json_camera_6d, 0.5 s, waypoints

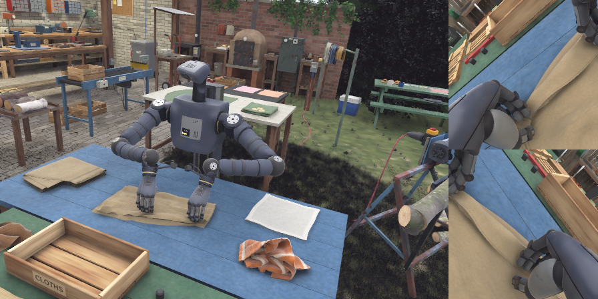R -316 254 1419, -9 92 37, 6 38 -92, 14, tips 15 32 124, 21 61 125, 4 62 125, -12 62 122, -28 64 109. L -128 283 1391, -9 92 37, 39 -31 87, 14, tips 15 -32 124, 21 -61 125, 4 -61 125, -12 -62 122, -28 -64 109. Base. Camera 1621, 9 -92 -38
{"right": {"position": [-0.316, 0.254, 1.419], "rotation": [0.994, 0.056, 0.090, 0.062, 0.378, -0.924], "gripper": 0.014, "thumb": [0.015, 0.032, 0.124], "index": [0.021, 0.061, 0.125], "middle": [0.004, 0.062, 0.125], "ring": [-0.012, 0.062, 0.122], "little": [-0.028, 0.064, 0.109]}, "left": {"position": [-0.128, 0.283, 1.391], "rotation": [-0.918, -0.221, 0.330, 0.387, -0.310, 0.869], "gripper": 0.014, "thumb": [0.015, -0.032, 0.124], "index": [0.021, -0.061, 0.125], "middle": [0.004, -0.061, 0.125], "ring": [-0.012, -0.062, 0.122], "little": [-0.028, -0.064, 0.109]}, "base": [0.000, 0.000, 0.000]}

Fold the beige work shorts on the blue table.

{"right": {"position": [-0.317, 0.258, 1.420], "rotation": [0.994, 0.056, 0.089, 0.061, 0.378, -0.924], "gripper": 0.014, "thumb": [0.015, 0.032, 0.124], "index": [0.021, 0.061, 0.125], "middle": [0.004, 0.062, 0.125], "ring": [-0.012, 0.061, 0.122], "little": [-0.028, 0.064, 0.109]}, "left": {"position": [-0.128, 0.288, 1.393], "rotation": [-0.923, -0.217, 0.317, 0.373, -0.313, 0.873], "gripper": 0.014, "thumb": [0.015, -0.032, 0.124], "index": [0.021, -0.061, 0.125], "middle": [0.004, -0.061, 0.125], "ring": [-0.012, -0.062, 0.121], "little": [-0.028, -0.063, 0.109]}, "base": [-0.001, 0.000, 0.000]}
